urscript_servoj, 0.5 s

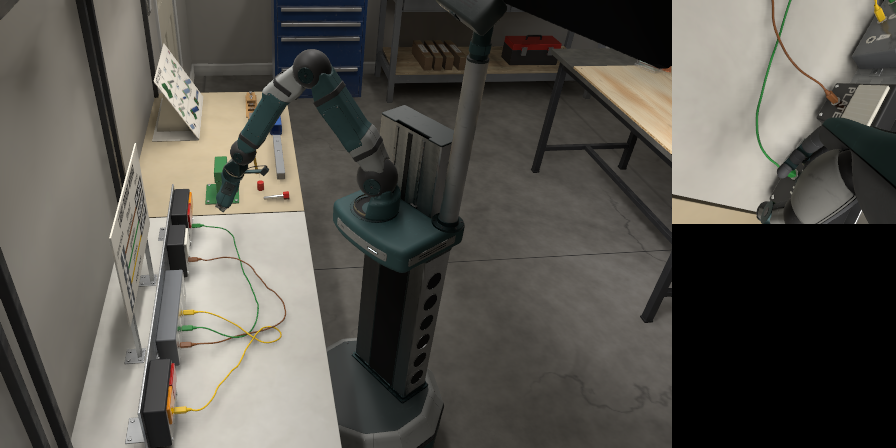R joints 57 29 121 5 -103, 298 -440 145, -25 -70 -67, 71 34 -62, 19, tips 16 23 124, 15 71 125, 7 43 74. Torso joints 688. Base. Camera 1075 1021 1256, -52 -61 -59, -78 63 4
servoj([1.0023, 0.5064, 2.1141, 0.0835, -1.7912])
rq_move(206)
set_thumb([0.016, 0.023, 0.124])
set_index([0.015, 0.071, 0.125])
set_middle([0.007, 0.043, 0.074])
set_torso([0.688])
set_base([0.000, 0.000, 0.0000])

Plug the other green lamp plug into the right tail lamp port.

servoj([1.0249, 0.4145, 2.1620, 0.1173, -1.6485])
set_index([0.016, 0.071, 0.125])
set_base([0.000, 0.000, 0.0003])
